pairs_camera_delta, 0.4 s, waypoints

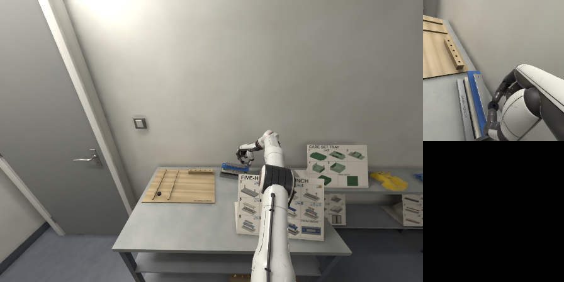R 231 163 1037, -9 89 44, -58 -41 70, 7, tips 24 46 154, 25 85 156, 9 64 89, -14 61 80, -31 59 72. Base. Camera 756, 0 -89 -46

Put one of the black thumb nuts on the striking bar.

position x=+12 y=+13 z=+12 rotation rx=-0.1 ry=-0.5 rz=-0.2 grip=-7 thumb thumb_x=+2 thumb_y=+19 thumb_z=-8 index index_x=+3 index_y=-18 index_z=-9 middle middle_x=+0 middle_y=+0 middle_z=+0 ring ring_x=+0 ring_y=+0 ring_z=+0 little little_x=+1 little_y=+0 little_z=+0 | base forward=+0 left=+0 turn_left=+0.0
